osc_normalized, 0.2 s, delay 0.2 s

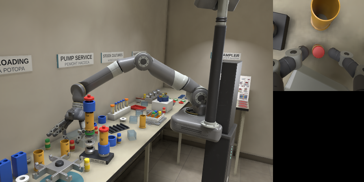R 582 508 68, -13 35 -93, 90 42 3, 36, tips 0 -30 176, 30 124 157, 0 29 178, -30 121 160. Base. Camera -294 1234 595, 53 -82 -22, -84 -54 3

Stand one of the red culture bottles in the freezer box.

[-0.001, 0.001, -0.002, 0.000, 0.000, 0.000, 0.66, 0.000, -0.015, 0.000, 0.000, 0.010, -0.001, 0.000, 0.004, 0.000, 0.000, 0.002, -0.003, 0.000, 0.000, 0.000]
